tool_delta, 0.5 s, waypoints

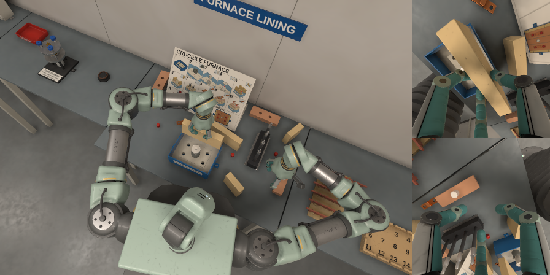R 350 1013 334, 0 100 -1, -100 0 -8, 60, tips 0 -38 147, 33 19 147, -33 19 146. L 37 1005 534, 0 100 0, 43 0 90, 35, tips 0 27 147, 21 -13 147, -21 -13 147. Base. Camera 1953, 5 89 45, 100 -6 0

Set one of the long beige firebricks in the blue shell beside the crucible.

R500500500500500500501t500500500i500500500m500500500 L502500512500504500485t500480491i494513495m506513495 B500500500
